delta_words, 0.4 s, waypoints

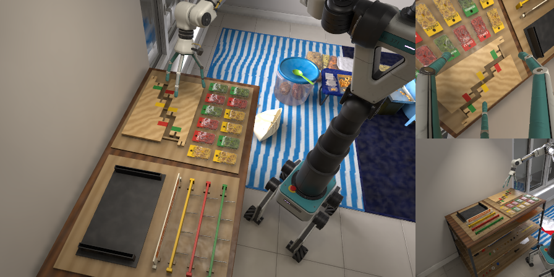R -76 830 936, -7 94 -33, -95 -17 -27, 175, tips 0 -96 200, 83 48 200, -83 48 200. Base. Camera 1020, 3 79 62, 100 -4 0

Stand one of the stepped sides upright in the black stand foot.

R left 21 down 6 away 5 close 4t500505500i496498500m504498500 B500500500
